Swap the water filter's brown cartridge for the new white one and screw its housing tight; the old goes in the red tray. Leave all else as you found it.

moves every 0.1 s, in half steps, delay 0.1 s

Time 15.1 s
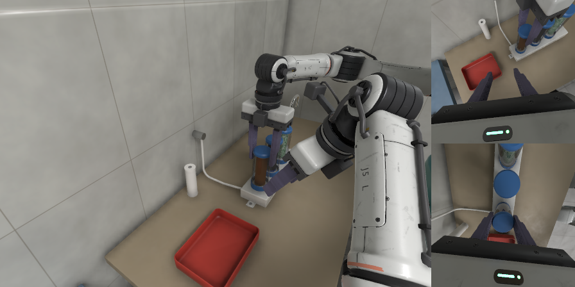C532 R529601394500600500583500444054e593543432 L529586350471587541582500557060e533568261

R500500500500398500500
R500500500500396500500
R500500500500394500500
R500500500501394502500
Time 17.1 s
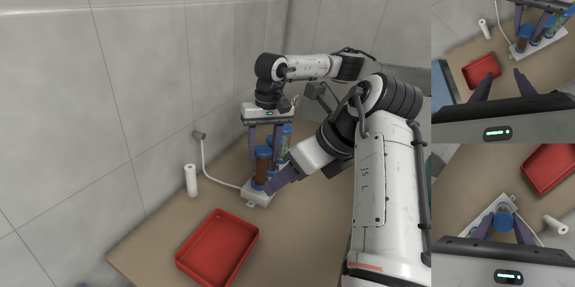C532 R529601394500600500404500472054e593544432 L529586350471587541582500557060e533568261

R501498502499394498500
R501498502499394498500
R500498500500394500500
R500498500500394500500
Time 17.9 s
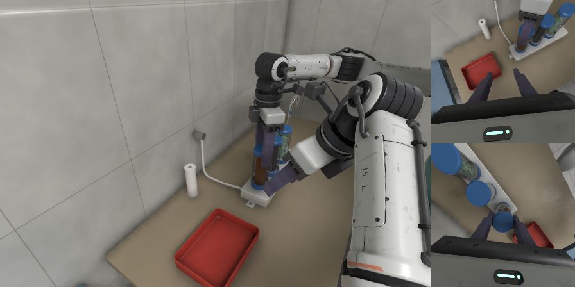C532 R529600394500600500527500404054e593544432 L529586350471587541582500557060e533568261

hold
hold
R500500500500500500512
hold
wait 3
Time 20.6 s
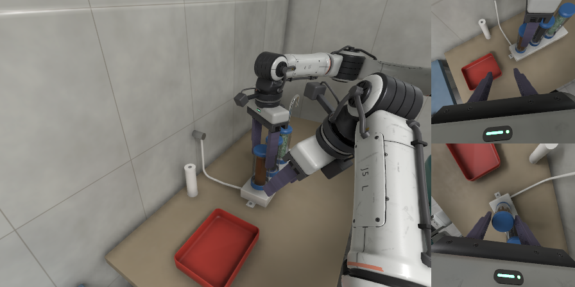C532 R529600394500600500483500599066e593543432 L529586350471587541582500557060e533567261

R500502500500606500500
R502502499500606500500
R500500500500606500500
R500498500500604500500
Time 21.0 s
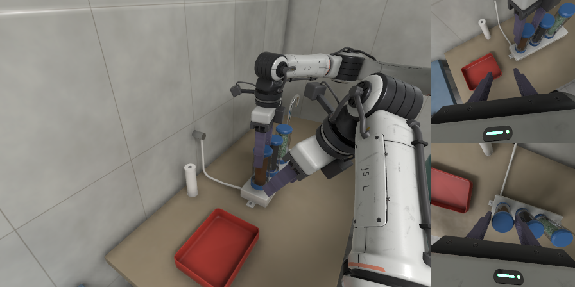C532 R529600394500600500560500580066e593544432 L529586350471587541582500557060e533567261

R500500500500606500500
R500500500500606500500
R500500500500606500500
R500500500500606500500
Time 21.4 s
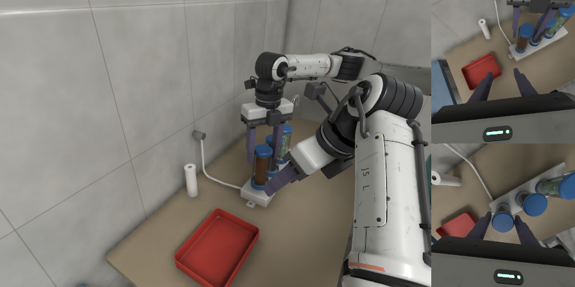C532 R529600394499600500599501512066e593543432 L529586350471587541582500557060e533567261

R500500500500606500500
R500500500499598498500
R500500500499560498500
R500500500500520500500
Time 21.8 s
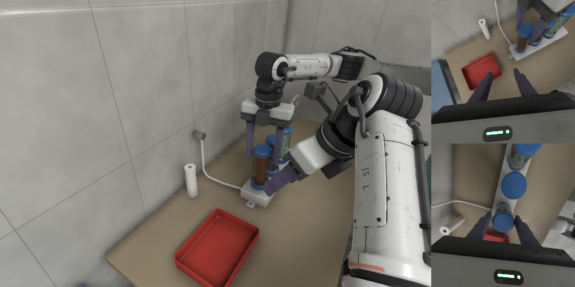C532 R529600394500600500581500441066e593543432 L529586350471587541582500557060e533567261

hold
R500500500500500500478
hold
hold
hold
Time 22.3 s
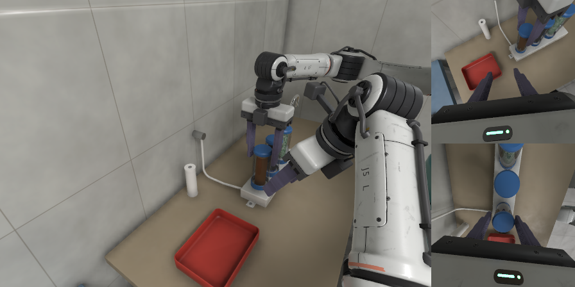C532 R529600394500600500579500438066e593543432 L529586350471587541582500557060e533567261

hold
hold
R500500500500494500500
R500500500500456500500
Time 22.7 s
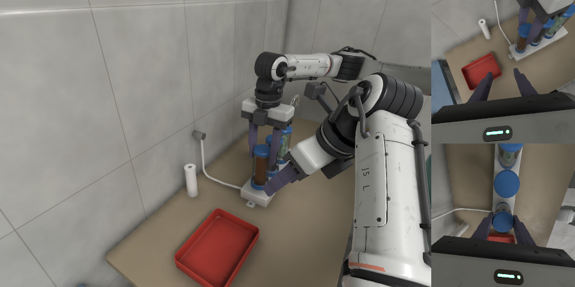C532 R529600394500600500580500440053e593543432 L529586350471587541582500557060e533567261

R500500500500418500500
R500498500500402500500
R500498500500398500500
R500498500500398500500
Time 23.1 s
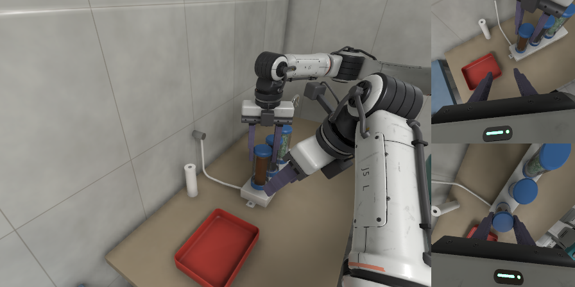C532 R529600394500600500600500505053e593543432 L529586350471587541582500557060e533567261

R500498500500398500500
R500498500500398500500
R500498500500396500500
R500498500500396500500
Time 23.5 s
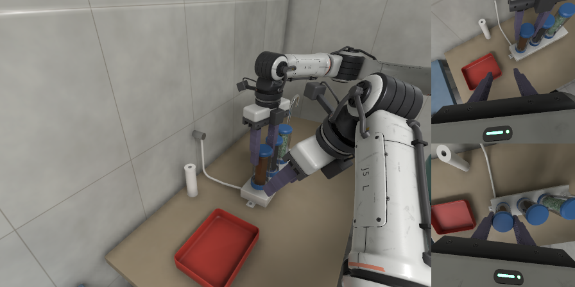C532 R529600394500600500567500574053e593543432 L529586350471587541582500557060e533567261

R500498500500398500500
R500496500500398500500
R500496500500398500500
R500496500500398500500
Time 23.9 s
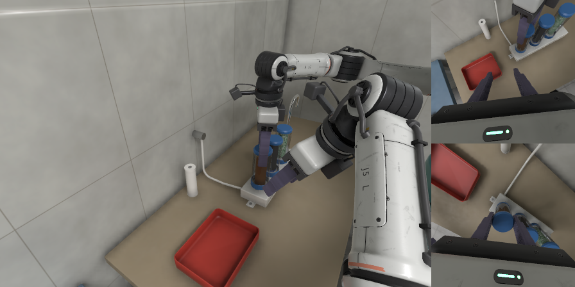C532 R529600394500600500495500600053e593543432 L529586350471587541582500557060e533567261

R500496500500398500500
R500496500500398500500
R500496500500398500500
R500496500500398500500
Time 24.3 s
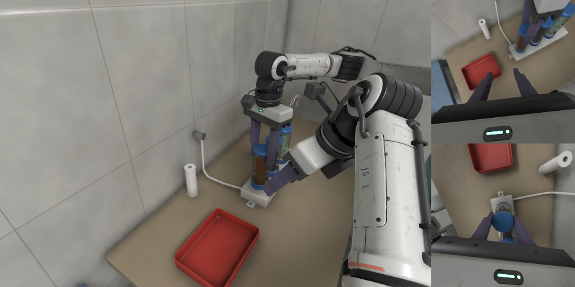C532 R529600394500600500426500568053e593543432 L529586350471587541582500557060e533567261

R500496500500398500500 L500500500
R500494500500398500500
R500494500500398500500
R500494500500396500500
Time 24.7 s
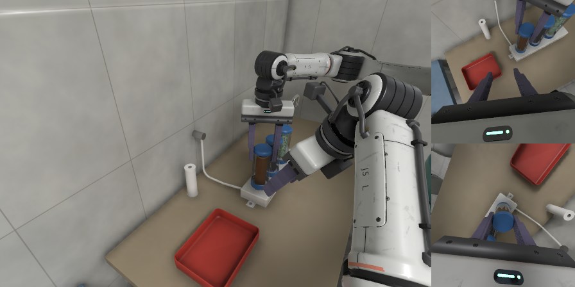C532 R529600394500600500400500496053e593543432 L529586350471587541582500557060e533567261

R500494500500396500500
R500494500500398500500
R500494500500398500500
R500494500500398500500
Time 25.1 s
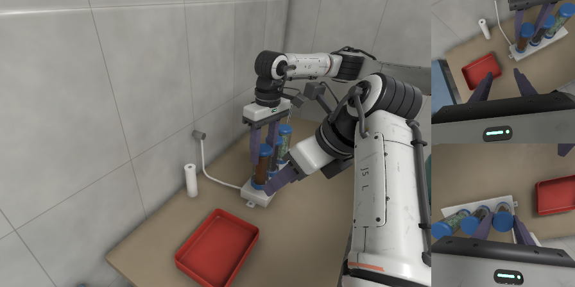C532 R529599394500600500432500426053e593543432 L529586350471587541582500557060e533567261

R500494500500398500500
R500500500500398500500
R501500502502406499500
R501500502502442499500
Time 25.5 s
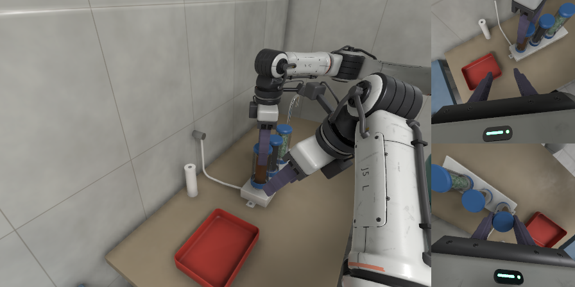C532 R529599394500600500501500400053e593543432 L529586350471587541582500557060e533567261

R500500500500480500500
hold
hold
R502470499500500500500
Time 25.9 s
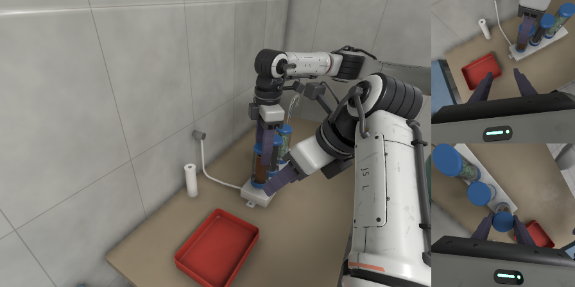C532 R529599394500600500510500401053e593543432 L529586350471587541582500557060e533567261

R500440500
R499416498
R502406499e502440481
R500402500e503432474
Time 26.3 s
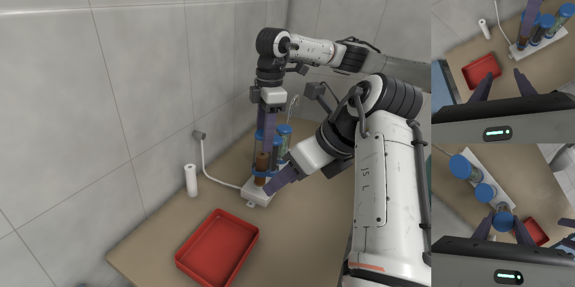C532 R529582394500600500510500401053e593533429 L529586350471587541582500557060e533567261

R505406502e510434478 L502500504
R533428505e527442510 L504502522e493490514
R565454512e548452546 L505504544503500501500e487484530
R590480518e561472569 L509506566e483492554
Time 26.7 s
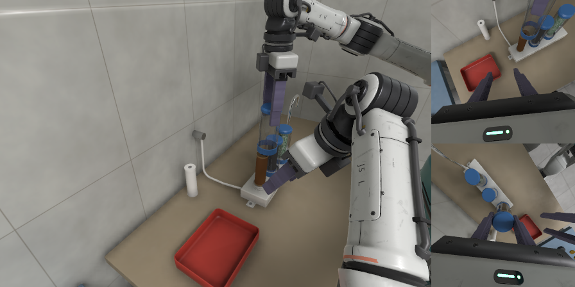C532 R536566395499600501510501401053e599520431 L530586355471586542582500557060e532566264

R603496518e564490576 L511508581503500503500
R606504519e570488571 L510508588503500503500
R608504518e575484562 L510508588503500503500
R608504518e574492556 L510508584503500503500
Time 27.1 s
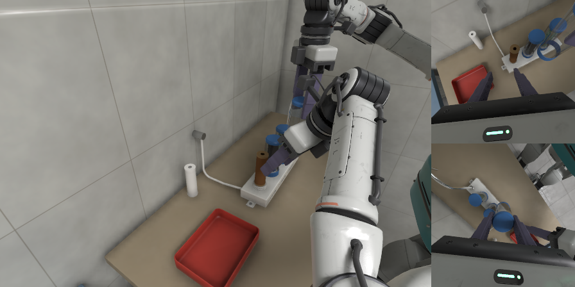C532 R559565399499600501510501401053e615517447 L532588373470585543582500557060e529566282

R601504517e569500550 L510506579
R579504514 L508504560503500501500
R555502510 L505502540
R529502504 L501502517503500501500
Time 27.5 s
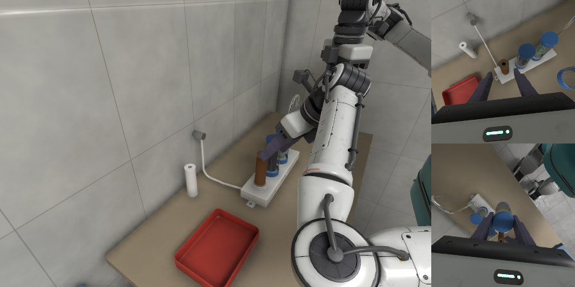C532 R577566403499600500510500401053e627517455 L534589387469584544582500557060e529566295

L500500504
R500500500
hold
L500504500500500500496
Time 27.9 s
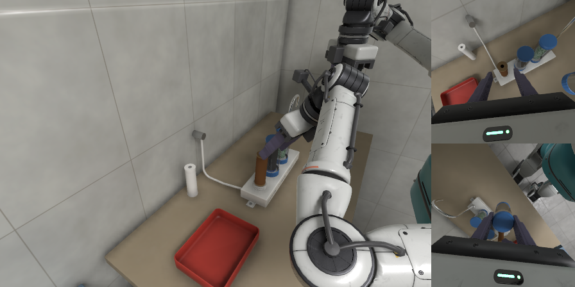C532 R578566403500600500510500401053e628517456 L534589388469584544582500557060e529566295

L495518509
L486534517
L482544524
L481550526
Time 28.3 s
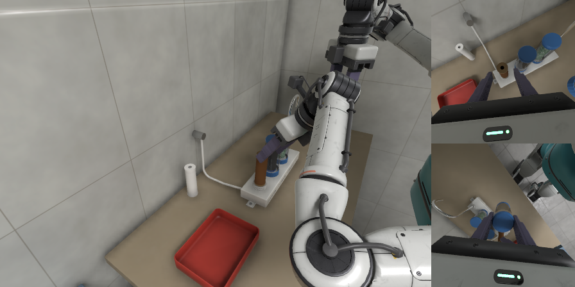C532 R578566403500600500510500401053e628517456 L531596391469584544582500557056e530569296

L481552526
L481550526
L486540522
L490530516
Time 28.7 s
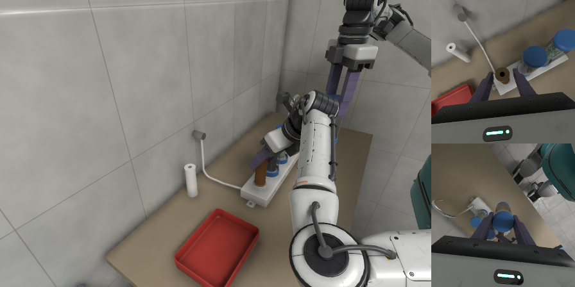C532 R578566403500600500510500401053e628517456 L527607396469584544582500557056e532573297

L493514508
hold
hold
L502500499502500499460
L500500500500500500460
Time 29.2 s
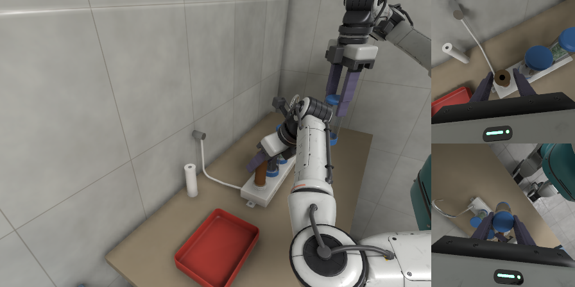C532 R578566403500600500510500401053e628517456 L526609397469584545582500557056e532574297

L500500500500500500460
hold
L500500500500500500460
L500500500500500500490
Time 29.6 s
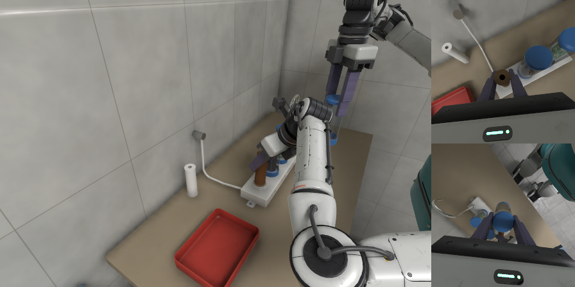C532 R578566403500600500510500401053e628517456 L527609397469584545582500557034e532574297

L500500500500500500490
L500500500500500500490
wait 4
L500476500
L498454496
L491444486500496500500
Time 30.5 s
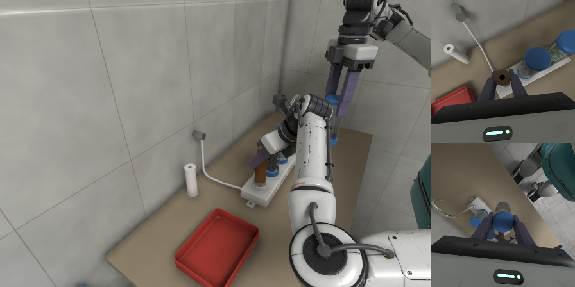C532 R578566403500600500510500401053e628517456 L526604397469584545582500557034e531572298

L481450469500490500500
L465464443500482500500
L451484423500474500500e494498450
L445496415500472500500e498504444
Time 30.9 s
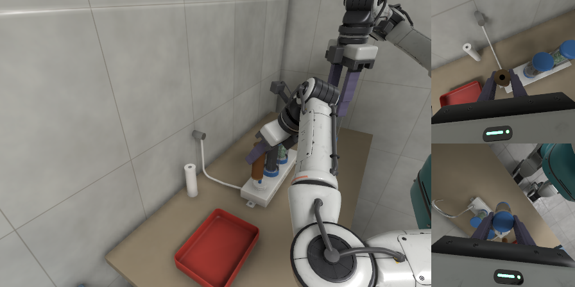C532 R578566403500600500510500401053e628517456 L519596386463584541574500568034e529568291

L447506414498472501500
L447514414498470501500
L448518416500470500500
L448520416500472500500
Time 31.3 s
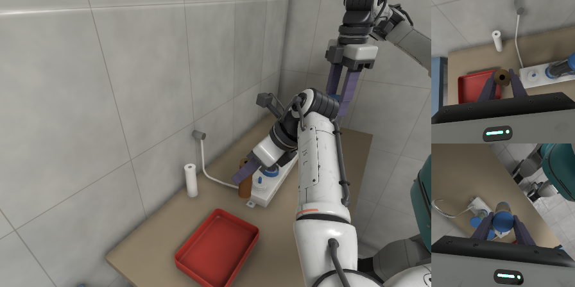C532 R578566403500600500510500401053e628517456 L508598367455584531557500582034e530570276

L448520416500472500500
L451528423500474500500
L458534433498478501500
L474536459498486501500
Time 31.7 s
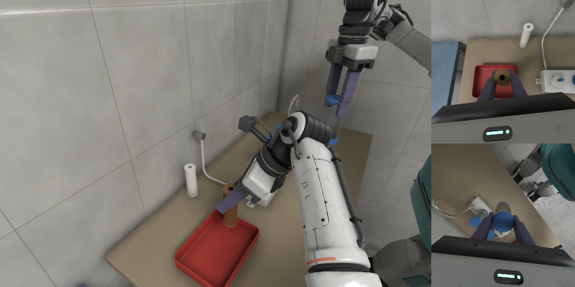C532 R578566403500600500510500401053e628517456 L497604350450584522540500592034e533571263

L491536486
L499522498
hold
hold
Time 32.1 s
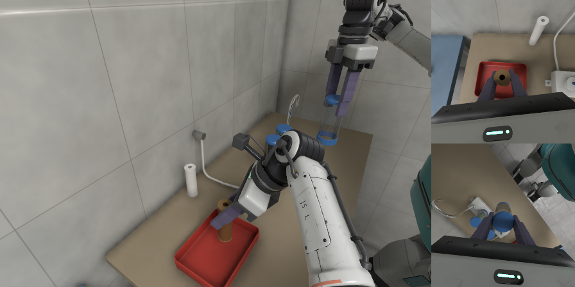C532 R578566403500600500510500401053e628517456 L496609347449584521538500593034e535573261

hold
hold
L501500502
hold
L501500502
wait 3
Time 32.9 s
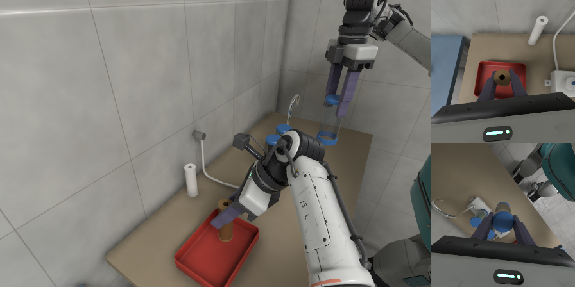C532 R578566403500600500510500401053e628517456 L496609348449584521538500592034e535573262

L500518500
L500536500
L500540500
L500536500
